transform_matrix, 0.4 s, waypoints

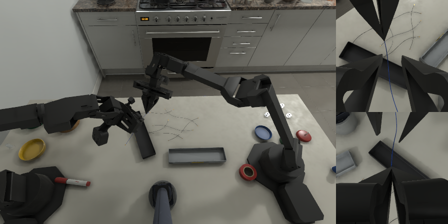R 287 30 160, -49 31 -82, 52 86 2, 0. L 242 60 179, 31 -46 -83, -78 -62 5, 25. Camera -87 -8 659, 58 -7 -81, -11 -99 0
right matrix: -0.704 0.516 -0.488 0.287 0.412 0.856 0.312 0.030 0.579 0.018 -0.815 0.160; gripper: 0.000
left matrix: 0.535 -0.784 0.313 0.242 -0.635 -0.618 -0.463 0.060 0.557 0.049 -0.829 0.179; gripper: 0.025

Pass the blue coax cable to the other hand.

right matrix: -0.703 0.517 -0.488 0.287 0.414 0.856 0.311 0.030 0.578 0.017 -0.816 0.160
left matrix: 0.610 -0.684 0.400 0.228 -0.563 -0.730 -0.387 0.075 0.557 0.011 -0.831 0.139
